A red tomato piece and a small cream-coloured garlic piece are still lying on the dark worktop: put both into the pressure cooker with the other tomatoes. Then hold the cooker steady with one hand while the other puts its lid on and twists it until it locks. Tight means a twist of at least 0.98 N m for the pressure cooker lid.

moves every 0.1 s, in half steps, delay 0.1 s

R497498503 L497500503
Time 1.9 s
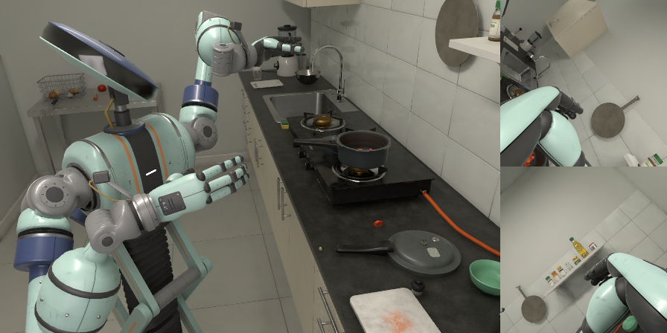C526 R481582422543504590586467460096t515488623i521606624m504606625r487607622e398658373 L532548532600503498497501400096t515512623i521394624m504394625r487393622e464542588

Lm500502500
Li498500500m500519499r500511501
Li496500500m500544485r500542494
Li495500500m502555462r502564467
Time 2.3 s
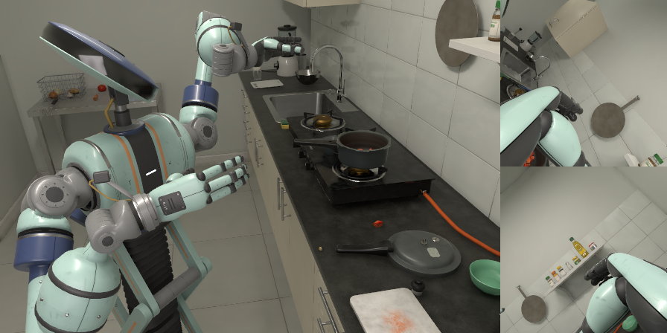C526 R481582422543504590586467460096t515488623i521606624m504606625r487607622e398658373 L532548532600503497497501400096t515512623i520394624m504406625r487400622e464542588

Lm502542456r503551448
Li498500500m502518468r502524455
Lr501503476
Lm500501494r500500492
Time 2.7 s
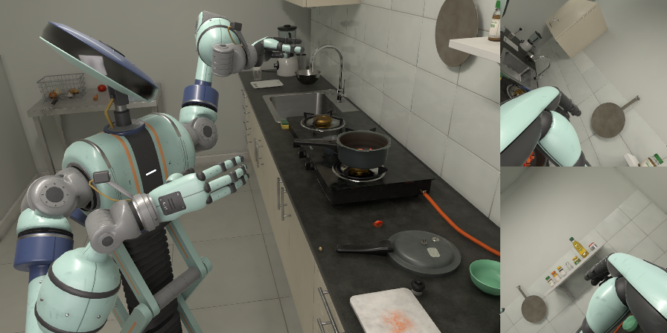C526 R481582422543504590586467460096t515488623i521606624m504606625r487607622e398658373 L532548532600503497497501400071t515512623i516396624m506456579r490460572e464542588

Lm500500496r500500496
L497498503r500500498
L500500508496498501500
L506506518491498504500
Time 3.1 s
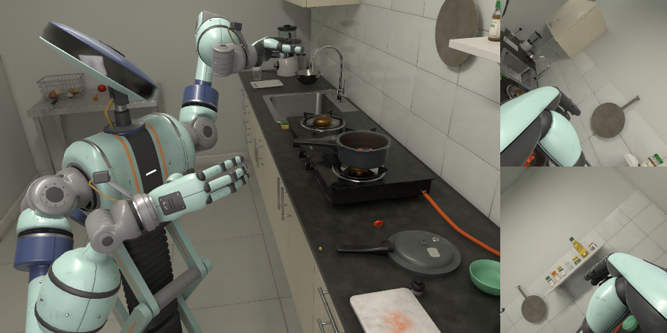C526 R481582422543504590586467460096t515488623i521606624m504606625r487607622e398658373 L532548533600503498498501400072t515512623i516395624m506456575r490460566e464542588

L513512527486496507500e522498492
L517520536480494508500e519502498
L521526545473492511500e524508503
L524534552468490514500e529516510
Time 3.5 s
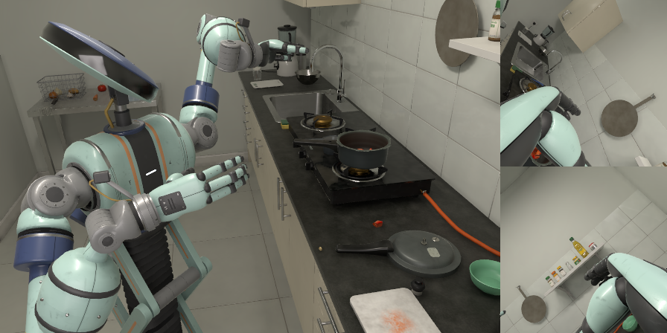C526 R481582422543504590586467460096t515488623i521606624m504606625r487607622e398658373 L536552538600508500501488401072t515512623i516395624m506456575r490460566e465545591

L529544555464488517500e532520513
L533556558459488520500e534526515
L533566558455486521500e537530518
L533574556452484523500e541536519
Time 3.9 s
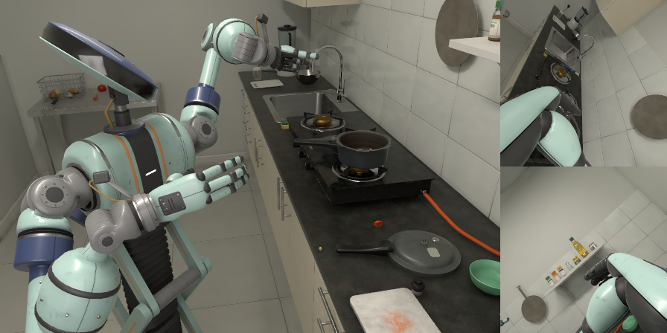C526 R481582422543504590586467460096t515488623i521606624m504606625r487607622e398658373 L543563550597522504513461409072t515512623i516395624m506456575r490460566e468553598

L532586550450484524500e543542517
L530596539445482527500e548546516
R498498502 L528602531445480529500e552550515
L527608518446480531500e557554512
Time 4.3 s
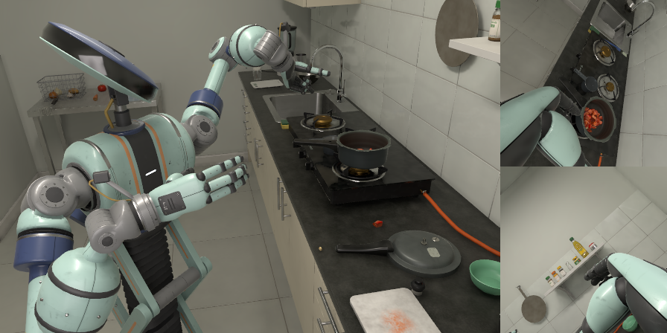C526 R481582422543504590586467460096t515488623i521606624m504606625r487607622e398658373 L550584559591542503533434433072t515512623i516395624m506456575r490460566e473566607

L524612503446482533500e562558507
L519612490447480536500e569562502
L513610476449480536500e575566495
L510606461453482537500e580570489
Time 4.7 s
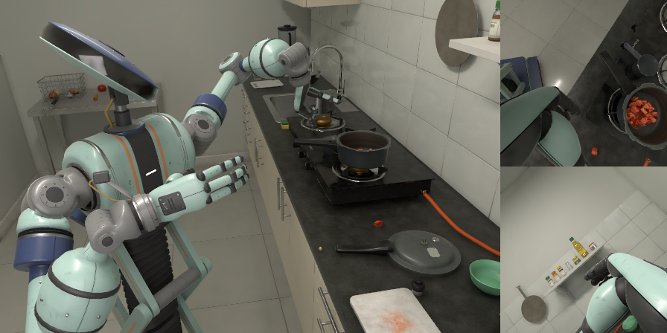C526 R481582422543504590586467460096t515488623i521606624m504606625r487607622e398658373 L555609558578563494558425469072t515512623i516395624m506456575r490460566e480580611

L507602450457482540500e588574480
L500594441461482541500e589576474
L498584434467484540500e589574468
L495576429471486539500e586568461
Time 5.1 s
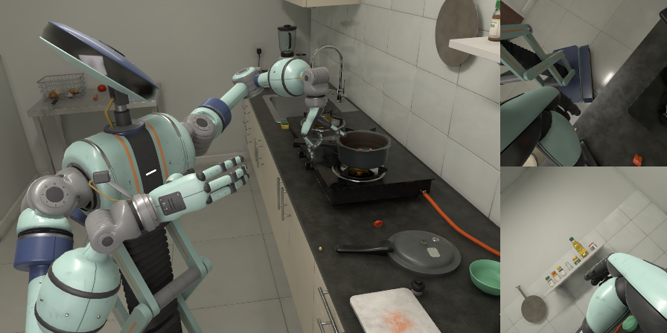C526 R481582422543504590586467460096t515488623i521606624m504606625r487607622e398658373 L556632545558579482581441502072t515512623i516395624m506456575r490460566e491592610

L489566428476486538500e583564456
L486558430480486537500e578560453
L486548432485488534500
L485542435487490532500
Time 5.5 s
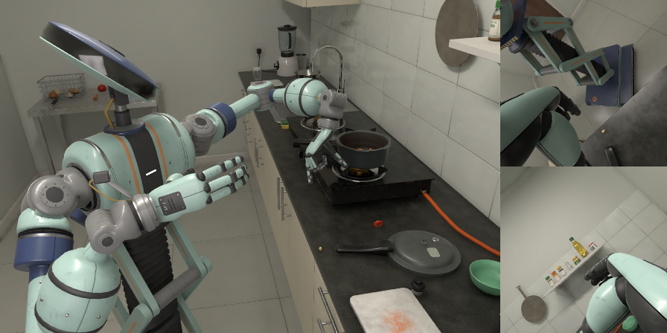C526 R481582422543504590586467460096t515488623i521606624m504606625r487607622e398658373 L554646529537589473593467519072t515512623i516395624m506456575r490460566e503603605

L486534440490490529500
Re507502504 L487528448493492525500e554534450
L485524454495494522500e549528453
L488516461498494518500e546522455
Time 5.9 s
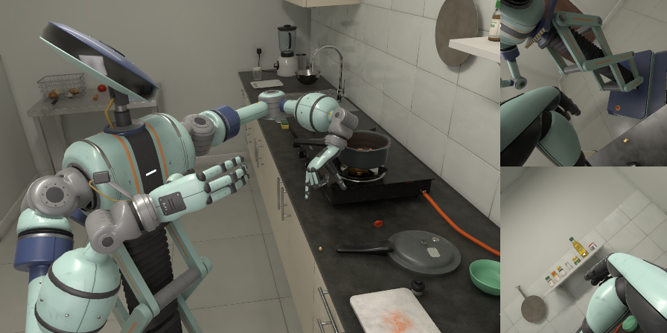C526 R481582422543504590586467460096t515488623i521606624m504606625r487607622e398658373 L551654516520593469596489527072t515512623i516395624m506456575r490460566e511609598

L488516469499494514500e539516459
L491510476500496510500e534512464
L493506484500496508500
L495502493
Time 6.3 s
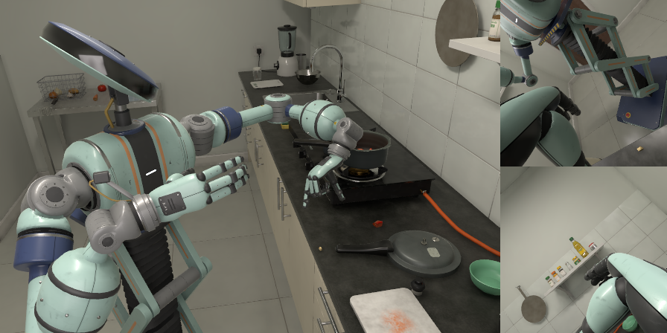C526 R481582422543504590586467460096t515488623i521606624m504606625r487607622e398658373 L548657509511595469595499530072t515512623i516395624m506456575r490460566e516611593

L496500499
hold
hold
hold
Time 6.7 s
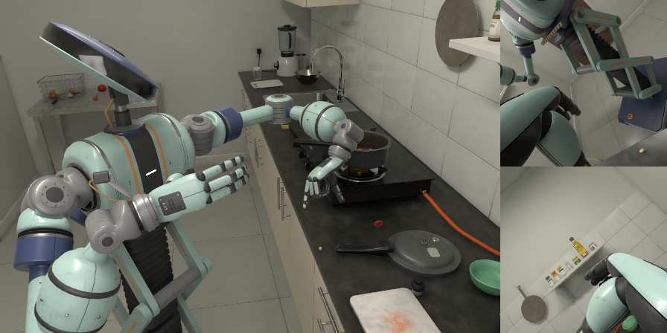C526 R481582422543504590586467460096t515488623i521606624m504606625r487607622e398658373 L548658508511595469595499531072t515512623i516395624m506456575r490460566e517611593

hold
L497498503
hold
L495498503
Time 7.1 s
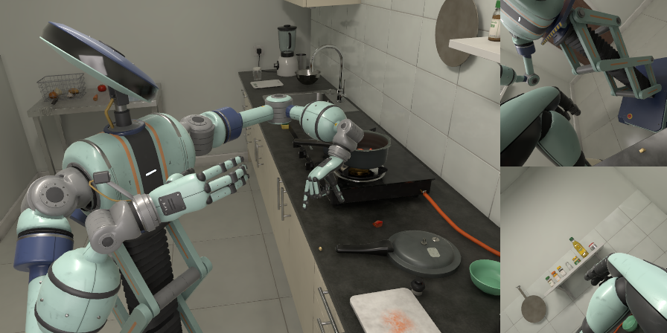C526 R481582422543504590586467460096t515488623i521606624m504606625r487607622e398658373 L548658508511595469595499531072t515512623i516395624m506456575r490460566e517611593

hold
L498498502
hold
L498504502t500497501i500503501
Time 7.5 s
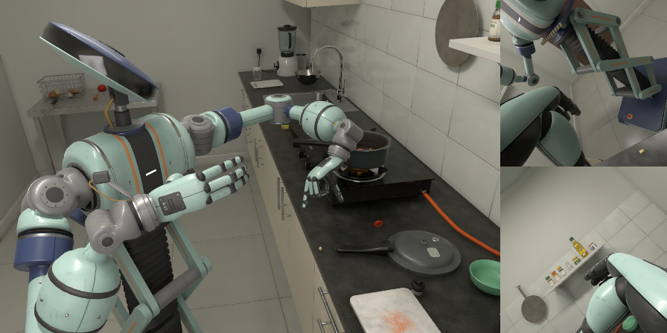C526 R481582422543504590586467460096t515488623i521606624m504606625r487607622e398658373 L548658508511595469595499531072t515512623i516395624m506456575r490460566e517611593

L498518502t500494502i500506502
L498534502t500491501i500509501
L498546502t500489501i500510501
L498550502t500490499i500510498
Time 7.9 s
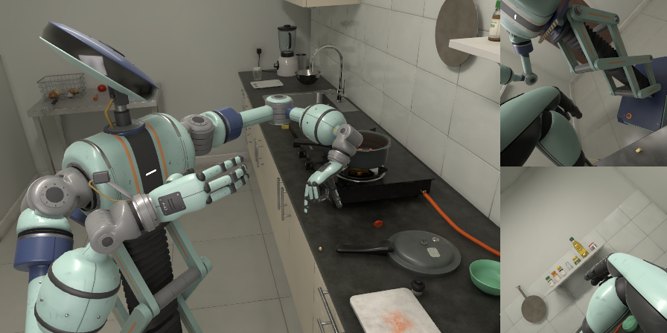C526 R481582422543504590586467460096t515488623i521606624m504606625r487607622e398658373 L548663508510595469595499531060t515505625i516403626m506456575r490460566e517612593

L498550502t500491496i500510493
L498550502498500502500t500490489i500510487
L498550502t500490485i500509485
L498550502500500500500t501491486i501509489
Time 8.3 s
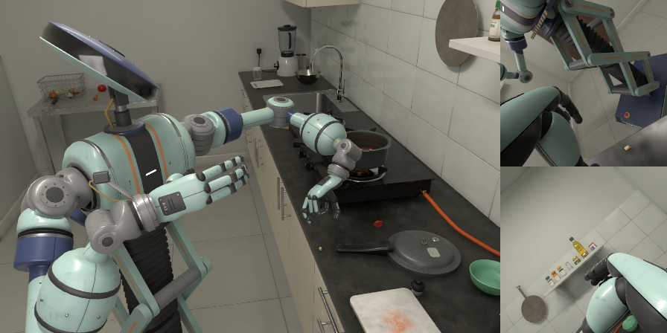C526 R481582422543504590586467460096t515488623i521606624m504606625r487607622e398658373 L548674508510595469595501531039t516491618i516418616m506456575r490460566e517614592

L498550502t501491491i501509494
L496548501t501490496i501510498
L498538502t500491499i500505500
L498526502t500497500i500504500
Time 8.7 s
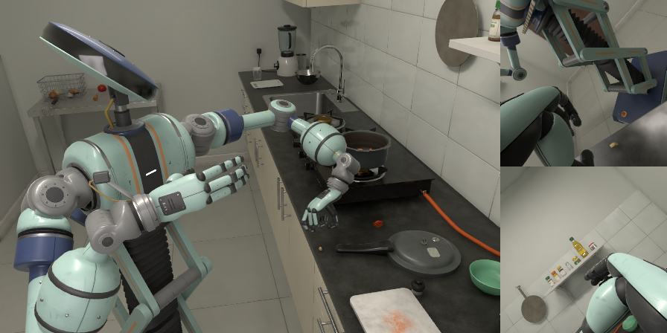C526 R481582422543504590586467460096t515488623i521606624m504606625r487607622e398658373 L548685508510595469595500531021t517479606i517429607m506456575r490460566e518616591

hold
Lt500501500
Lt500498500
Lt500500499i500502499
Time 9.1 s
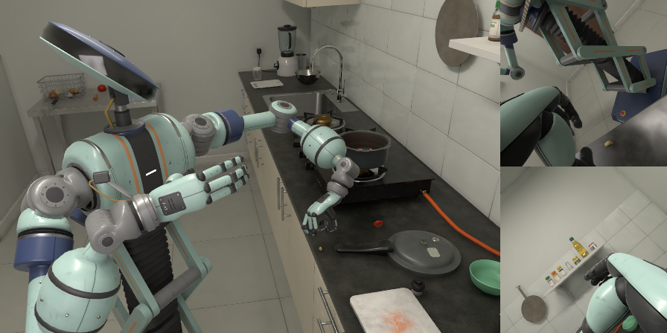C526 R481582422543504590586467460096t515488623i521606624m504606625r487607622e398658373 L548687508510595469595500531018t517477607i517431608m506456574r490460566e519617590

L498506500500502500500i500501500
L498520500500508500500t500499499i500502499
L498532500498512500500t501493499i501506498m500500497r500500498
L500540502498514500500t501489497i502510496r500500497
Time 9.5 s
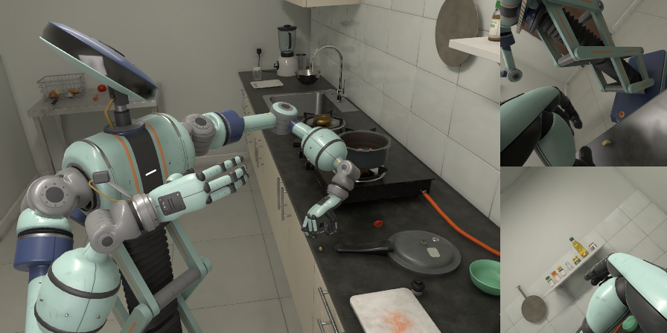C526 R481582422543504590586467460096t515488623i521606624m504606625r487607622e398658373 L548690508508595468596500527016t517476606i517433607m506456574r490460566e519618589

L498542502500512500500t500500501i499498501m500500501r500500501
L498538502500508498500i499494502m500500502r500500502
L498532502500504498500
L498526502e519514469
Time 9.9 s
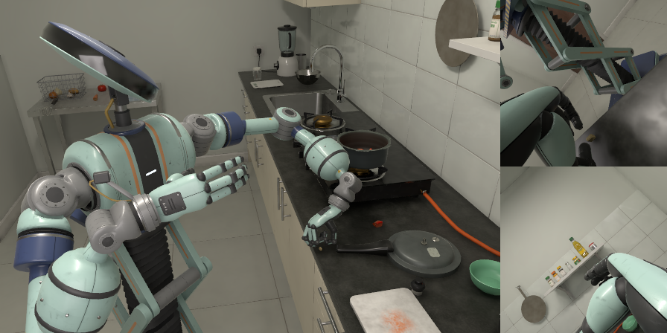C526 R481582422543504590586467460096t515488623i521606624m504606625r487607622e398658373 L548699508506594468598500519013t517473606i517433607m506456574r490460566e522622585

L498518502
hold
L498502502
Li500500501
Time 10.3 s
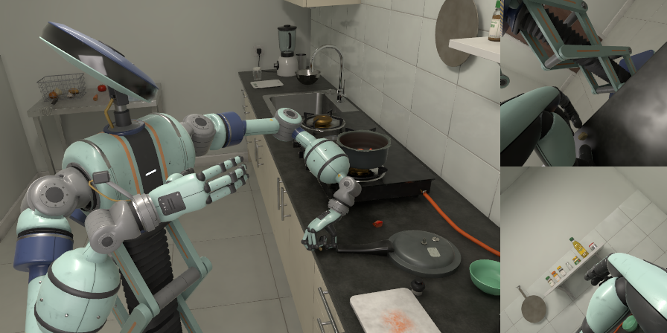C526 R481582422543504590586467460096t515488623i521606624m504606625r487607622e398658373 L548702508507594468598500519015t517474606i517431607m506456574r490460566e522622584

hold
Lt501497500i500502501
Lt501495500i501504501
hold
